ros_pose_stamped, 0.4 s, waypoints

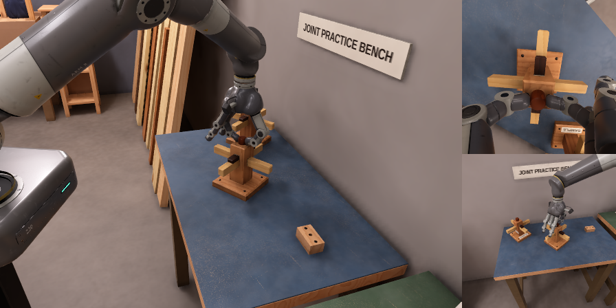R 511 457 155, 0 0 -100, -86 50 0, 21, tips 0 -25 157, 30 102 174, 0 19 160, -30 94 176. Camera 545 -449 631, -6 87 -50, 100 8 2
pose: {position: {x: 0.5111, y: 0.4571, z: 0.1547}, orientation: {x: 0.499, y: -0.867, z: 0.001, w: 0.002}}
gripper: {position: 0.0206}
thumb: {thumb_x: 0.0000, thumb_y: -0.0248, thumb_z: 0.1574}
index: {index_x: 0.0303, index_y: 0.1019, index_z: 0.1740}
middle: {middle_x: 0.0000, middle_y: 0.0190, middle_z: 0.1598}
ring: {ring_x: -0.0303, ring_y: 0.0942, ring_z: 0.1759}

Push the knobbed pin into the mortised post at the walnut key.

pose: {position: {x: 0.5113, y: 0.4573, z: 0.1538}, orientation: {x: 0.499, y: -0.867, z: 0.001, w: 0.002}}
gripper: {position: 0.0274}
thumb: {thumb_x: 0.0000, thumb_y: -0.0294, thumb_z: 0.1578}
index: {index_x: 0.0303, index_y: 0.1029, index_z: 0.1740}
middle: {middle_x: 0.0000, middle_y: 0.0230, middle_z: 0.1602}
ring: {ring_x: -0.0303, ring_y: 0.0950, ring_z: 0.1759}
